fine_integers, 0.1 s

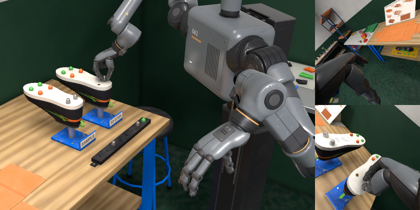R 320 -433 200, 1 0 -100, 77 -64 1, 8, tips 17 32 123, 24 54 124, 6 59 124, -14 43 57. L 412 473 382, 0 0 -100, -100 0 0, 96, tips 17 13 122, 29 -106 123, 6 -107 125, -18 -107 121. Base. Camera 879 1078 978, -42 -77 -49, -89 45 5
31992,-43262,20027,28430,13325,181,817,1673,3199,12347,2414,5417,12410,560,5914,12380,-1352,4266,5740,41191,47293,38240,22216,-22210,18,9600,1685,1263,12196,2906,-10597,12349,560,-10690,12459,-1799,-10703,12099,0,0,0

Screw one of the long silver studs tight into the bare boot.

31942,-43337,19522,28457,13313,170,0,1673,3999,12147,2414,5319,12416,560,5520,12192,-1354,4263,5749,41271,47196,38235,22217,-22210,1,9600,1685,1263,12196,2906,-10597,12349,560,-10690,12459,-1799,-10703,12099,1,0,-1
